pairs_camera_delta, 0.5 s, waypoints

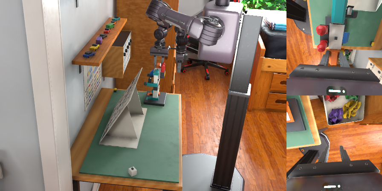R 244 -177 2206, -4 89 45, 15 -43 89, 36. L 96 -188 2032, -4 89 45, -99 -11 12, 32. Base. Camera 954, 4 -89 -45

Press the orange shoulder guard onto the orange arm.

R: position x=-2 y=+0 z=+1 rotation rx=-0.1 ry=+0.0 rz=-0.1 | L: position x=-1 y=+0 z=-3 rotation rx=-0.4 ry=+0.1 rz=-0.1 grip=-6 | base forward=+0 left=+0 turn_left=+0.0
